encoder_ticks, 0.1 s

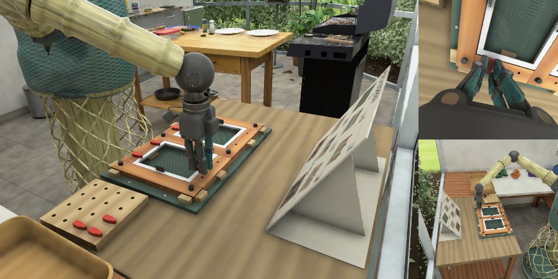R joints 119 45 37 91 -68 -61 -148, 801 -393 72, -1 -1 -100, 4 100 -1, 13. Torso joints 681. Base. Camera 1162 -936 493, -46 75 -48, 87 49 -5
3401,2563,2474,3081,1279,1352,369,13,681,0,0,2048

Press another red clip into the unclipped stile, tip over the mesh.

3400,2565,2475,3082,1279,1355,364,0,681,0,0,2048
